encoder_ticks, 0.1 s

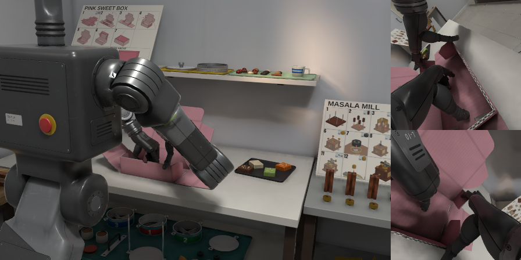R joints 38 21 -55 107 6 -99 56, 458 -102 53, -2 -16 -99, 99 -11 0, 96, tips 15 -36 106, 22 130 107, 3 131 108, -13 131 104, -31 125 84. L joints 59 28 -77 81 89 -54 -49, 461 28 14, 4 -1 -100, 0 100 -1, 69, tips 16 11 122, 15 -102 125, 6 -43 74, -10 -40 66, -21 -39 60. Torso joints 372. Base. Camera -726 -688 536, 88 39 -26, 41 -91 2
2477,2288,1417,3266,2120,917,2688,96,15,-36,106,22,130,107,3,131,108,-13,131,104,-31,125,84,2721,2363,1167,2971,3059,1434,1496,69,16,11,122,15,-102,125,6,-43,74,-10,-40,66,-21,-39,60,372,0,0,2048

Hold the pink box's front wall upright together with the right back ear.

2497,2268,1383,3241,2089,876,2670,96,14,-36,106,21,129,107,4,130,108,-13,131,104,-31,125,83,2726,2369,1166,2980,3055,1424,1509,62,19,9,123,16,-93,127,6,-43,74,-10,-40,66,-21,-39,59,371,0,0,2048
